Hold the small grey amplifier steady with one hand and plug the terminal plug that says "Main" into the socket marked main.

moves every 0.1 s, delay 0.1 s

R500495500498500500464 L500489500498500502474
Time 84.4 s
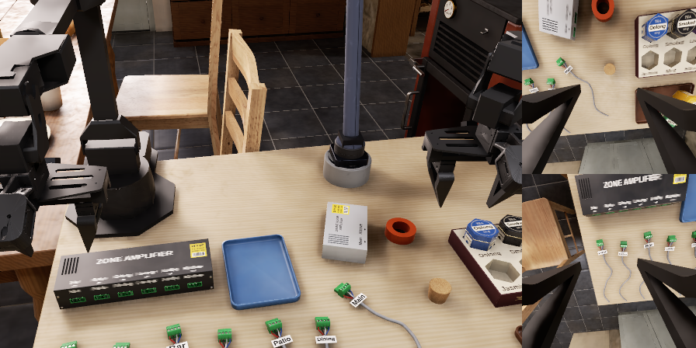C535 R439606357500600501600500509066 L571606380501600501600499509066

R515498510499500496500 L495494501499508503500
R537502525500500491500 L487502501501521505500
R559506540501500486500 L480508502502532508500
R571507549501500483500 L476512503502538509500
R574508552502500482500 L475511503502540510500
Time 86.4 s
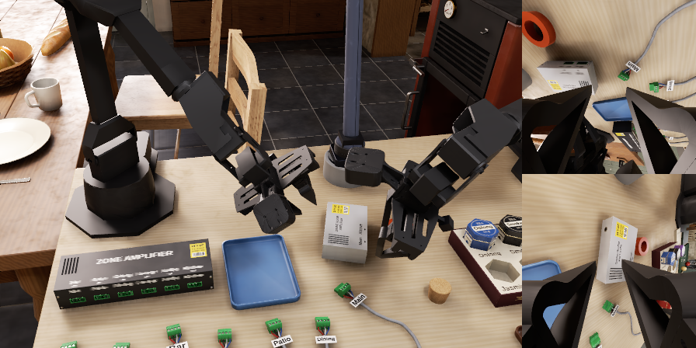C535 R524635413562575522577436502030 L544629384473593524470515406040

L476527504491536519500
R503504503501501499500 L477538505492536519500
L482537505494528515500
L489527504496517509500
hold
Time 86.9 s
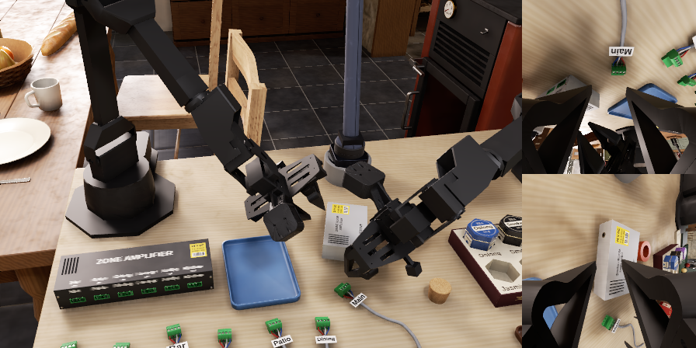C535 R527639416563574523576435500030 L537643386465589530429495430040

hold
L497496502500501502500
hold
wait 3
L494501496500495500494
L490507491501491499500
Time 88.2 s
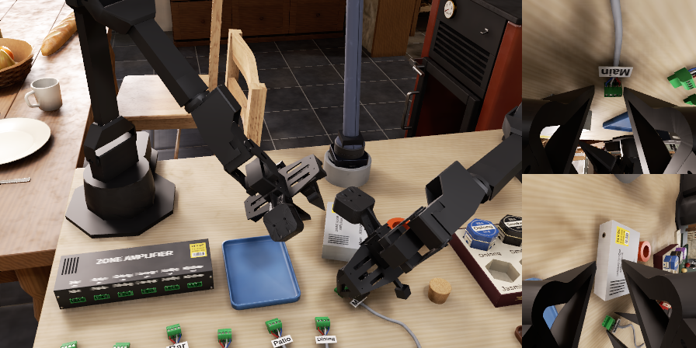C535 R527640416563574523576435500030 L534652384464589529432496427034

hold
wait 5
L496497499
L496497498498500502465
hold
hold
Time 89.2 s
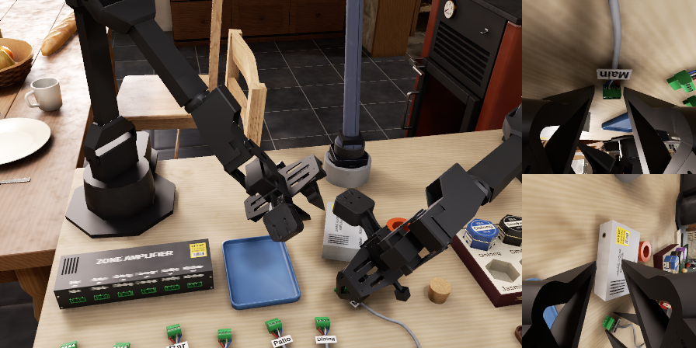C535 R527640416563574523576435500030 L534652384463588529433496426029

hold
L497497499
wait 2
L494462499497498503500
R502499499 L491429499496495505500
R505496491499502499500 L489405501495493507500
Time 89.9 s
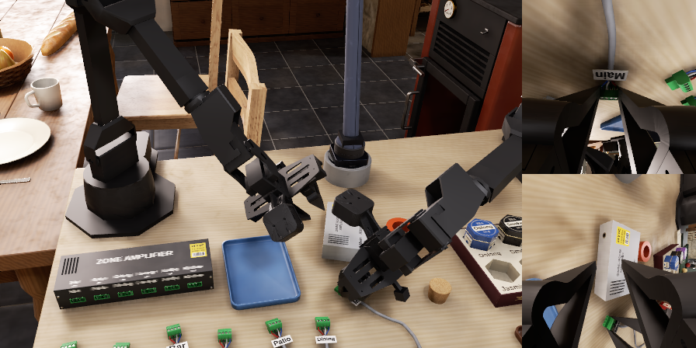C535 R527640416563574523576435500030 L534652384463589528434496425019

R508494482499503499500 L489389503493493509500
R509492481 L499391509495490507500
R508493485 L511403517498487503500
L527421525500482502500
L540440532500479503500
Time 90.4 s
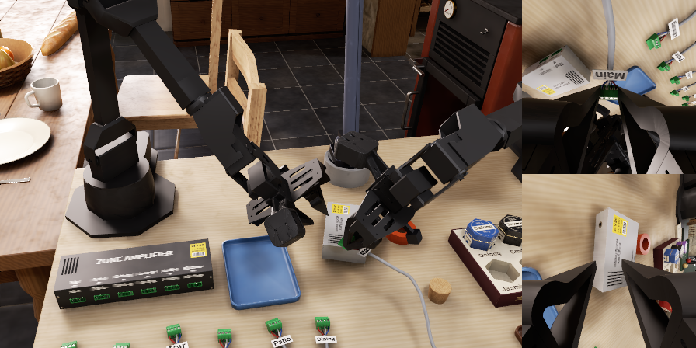C535 R528639412564574521576435498030 L534626387459588522445496416019

L548461536499476505500
L551479538499475506500
L542498533500477506500
L528514525500481506500
L513531516500486504500
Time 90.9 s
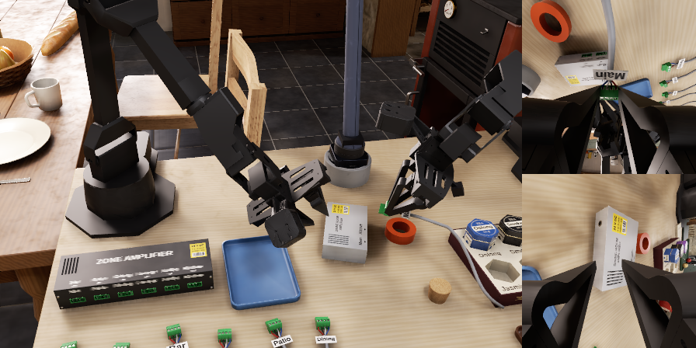C535 R528639412564574521576435498030 L551623399454588512474499404019

L502543510501490502500
L495545506501492502500
L493548504501493501500
L494539503
L496523502
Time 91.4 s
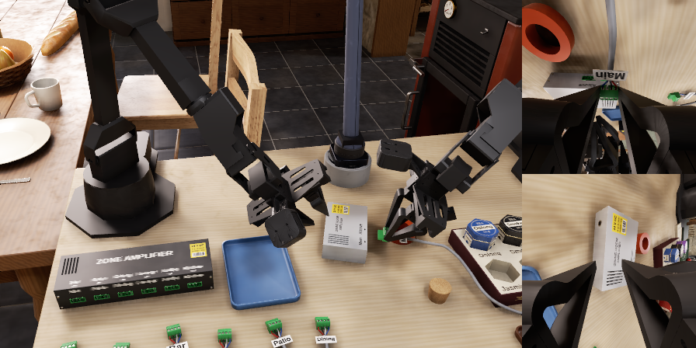C535 R528639412564574521576435498030 L552641402451587507487500401019

L497508501500499501500
L498501501
hold
hold
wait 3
R505506498 L495498499499500502500
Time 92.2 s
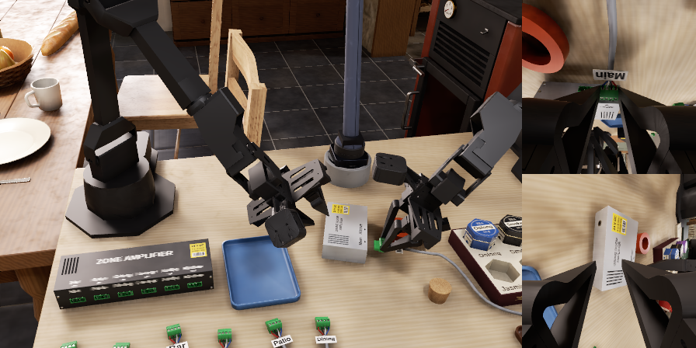C535 R528639412564574521576435498030 L552645402451587506488500401019

R507515499 L491498499499501503500
R511517497499501498500 L489501499
R515513496499501498500 L489502500
R516507496 L489502500499501503500
R516502496 L489501500
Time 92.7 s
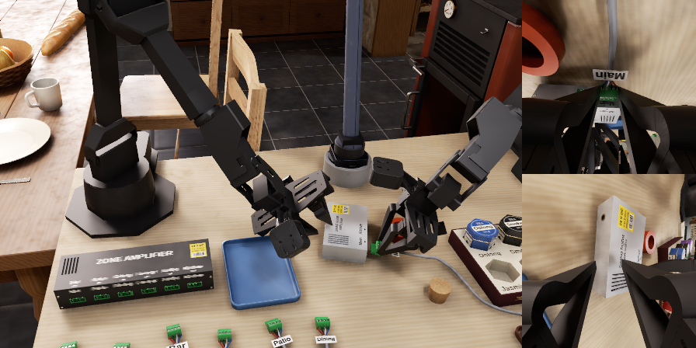C535 R530645411564574521576435498030 L550648403451587507487501401019

R512502498 L491499499499501503500
R506503499499500499500
R502506500500500500500
R500508500500500502500
R497511501500500503500
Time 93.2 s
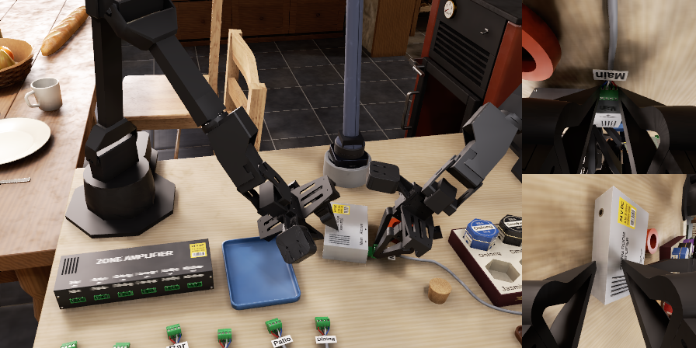C535 R532647411564574520575434498031 L549650403450586508486501401019

R495515502501500504500
R494515502
hold
hold
R494515502501500505500
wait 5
R493515503 L490489502498500503500
R492516503 L486486506498501504500
L484485508498501505500
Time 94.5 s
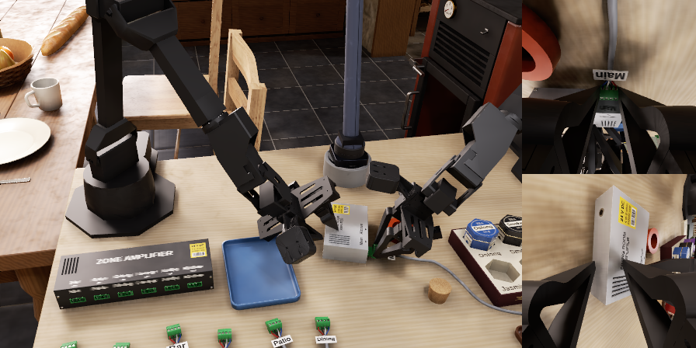C535 R532647411564574520576435498032 L549650403450586508486501401019

R492515503 L483485509497502505500
hold
hold
hold
hold
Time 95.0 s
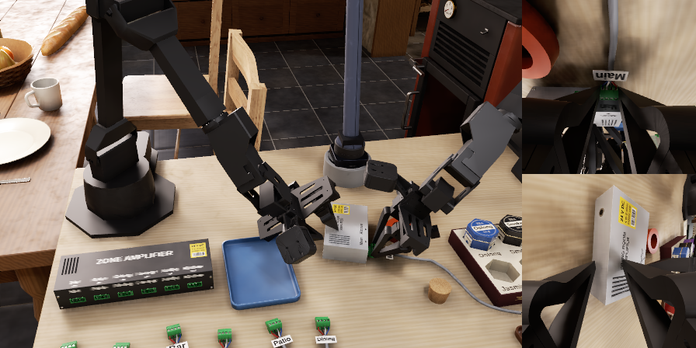C535 R532647411564574520576435498032 L548650404450586507486499401019

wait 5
L491486504499501504500
L495487499499500503510
L496487498
hold
L497487497
L497487497498499502500
L499486497498499499500
L501486496497499496500
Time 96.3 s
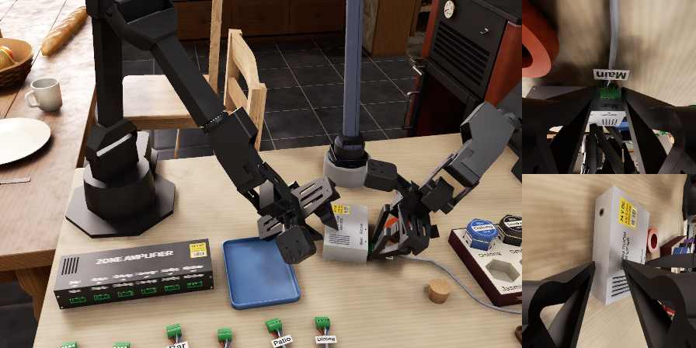C535 R532647411564574520576435498032 L548650404449586507486499401029

L502489496497500493500
L503492495496500492500
L501493496497500494500
hold
L497494498
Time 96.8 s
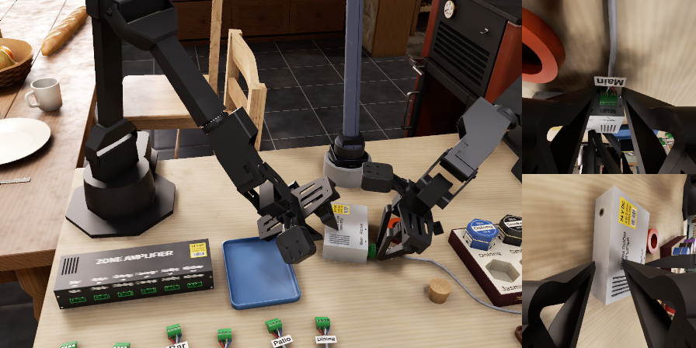C535 R532647411564574520576435498032 L551650403459591504488499401029

hold
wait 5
L495490498498500502500
L494487498498500503483
L494486498498500504500
hold
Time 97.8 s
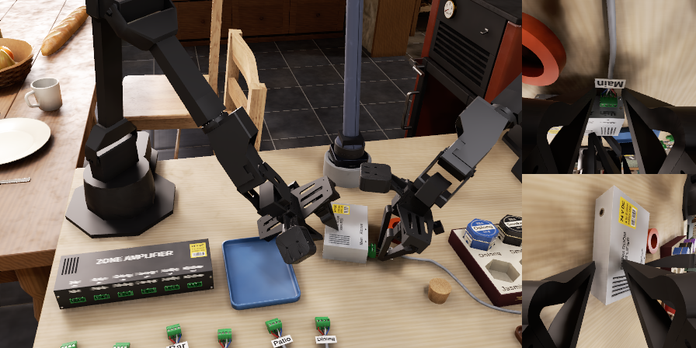C535 R532647411564574520576435498032 L551650403461592504487499401026

hold
L495486498498499503494
hold
L494486498498499504494
L490486502498500504500
R492516504 L486485505498501505500
R493515503 L483484508498501506500
R493515503500500504500 L479484511498502507500
R494514503 L477483513498502508500
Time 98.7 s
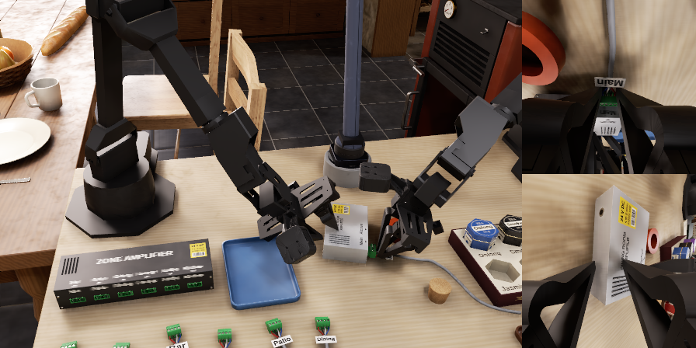C535 R532647411564574520576435498032 L551650403460592503487498401016

R495514502 L476483515498502508500
R495513502 L476483516
L478483516499502507500
hold
hold
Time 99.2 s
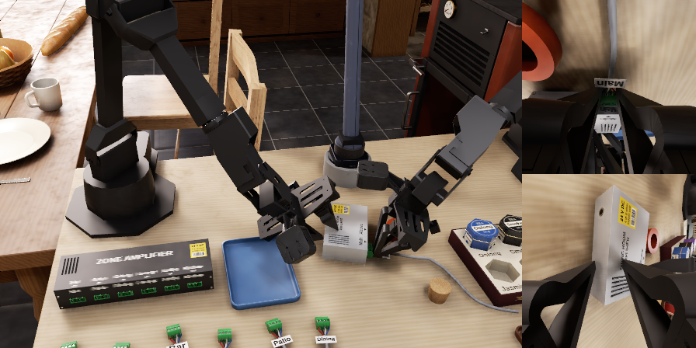C535 R532647411564574520576435498032 L549650403458591502487496401016

hold
R494514502 L482485513499502505500
R493515503 L486486510
L490487505499501504500
R492516503501500505500 L494487501499500503500
R491517504 L497488497499499503500
R490517504501500506497 L500489494499499502500
L501490493
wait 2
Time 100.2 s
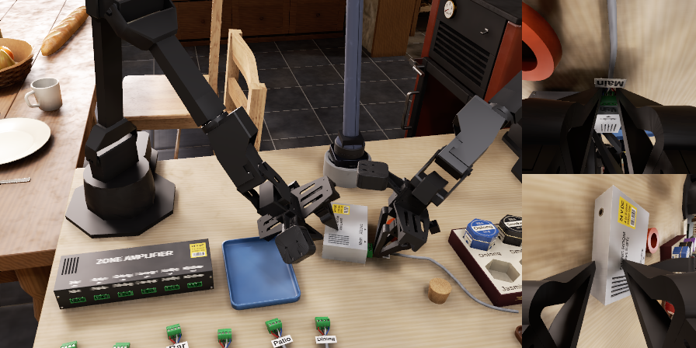C535 R532647411564574520576435497032 L549650403458591502487496401016

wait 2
R491516504500499505500 L499489495499499502524
R492514503500499504500 L497488497499499503500
R494510502500499503500 L496487499
R497505502499499501500
R501497500499499499500
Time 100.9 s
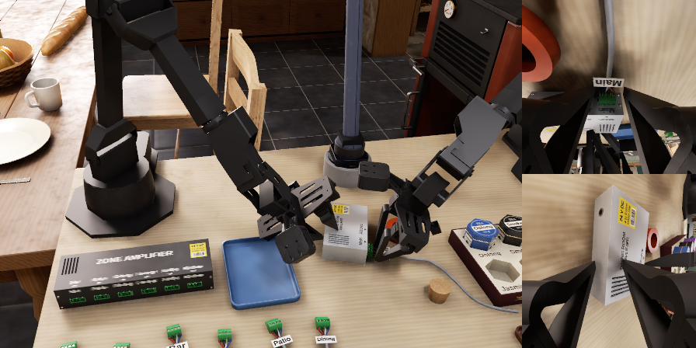C535 R532647411564574520576435497032 L550650403458591502487496401038

R504489499499499497500 L495485499
R501481500499500497500 L496474498498500504500
R497473501 L496462496497500504500
R493464501499501498500 L498451495497500505500
R490459502 L498444494
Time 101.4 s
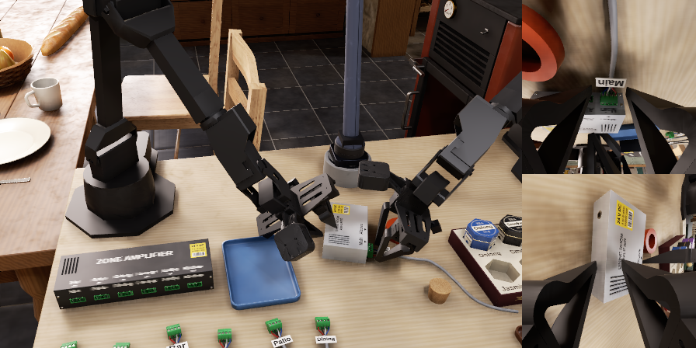C535 R532645411564574520576435497029 L550649403459591503487497401040

R492466501 L498450493
L497460494
hold
hold
hold
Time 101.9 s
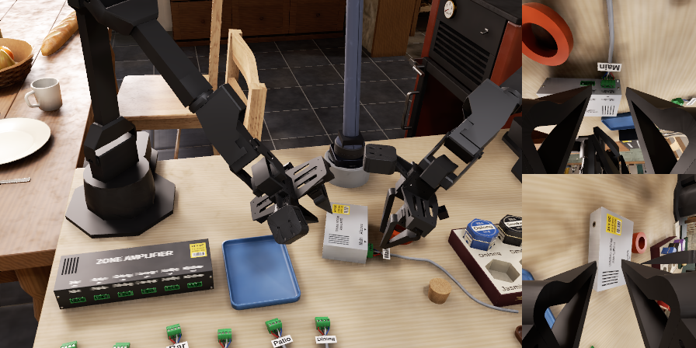C535 R529638412564574520576435497029 L551642403458591503487497401040

R502494499499500498500 L497489498499500502500
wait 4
R493480501500500499521 L504472497
R485465503 L511455495498499503500
R479452503499500498500 L515437492497499504500
R477448503498500497500 L514426490496499506500
R482460502 L510437492
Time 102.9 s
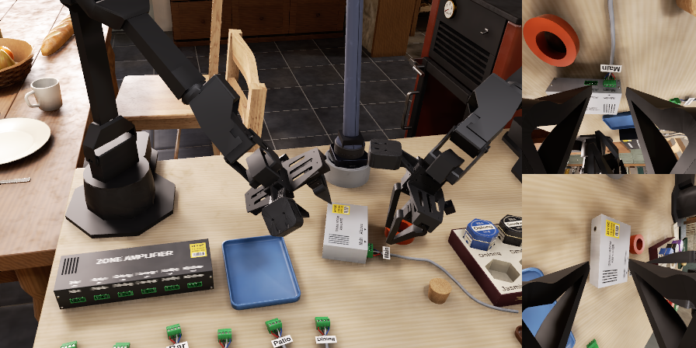C535 R526632413563574521577436496050 L554637402460592504487498401040

hold
L500466495
hold
hold
hold
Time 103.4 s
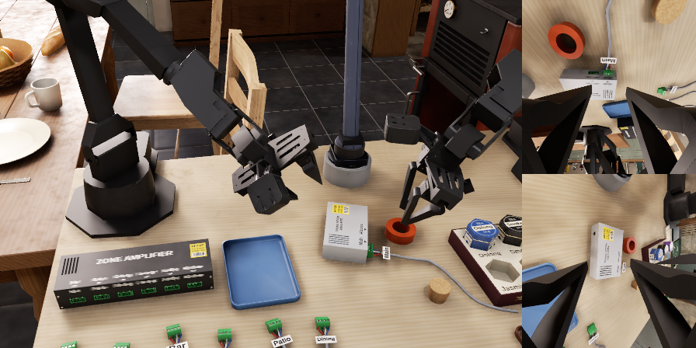C535 R522625413564574520576435496050 L557627401459591503487498401040

hold
hold
hold
hold
hold
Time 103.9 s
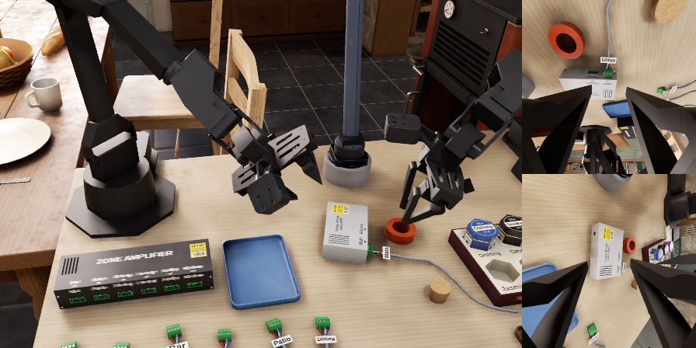C535 R522625413564574520576436496050 L557627401459591503487498401040

hold
hold
hold
hold
hold
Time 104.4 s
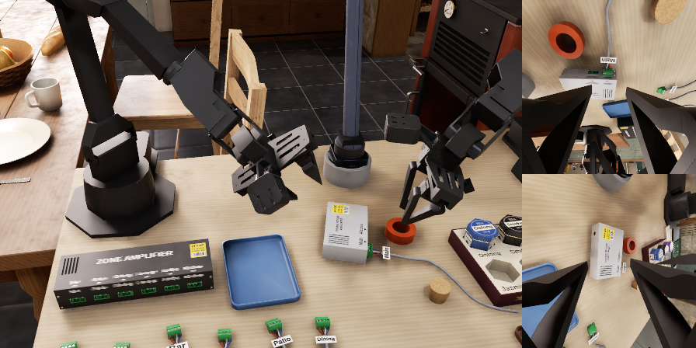C535 R522625413564574520576436496050 L557627401459591503487498401040

done
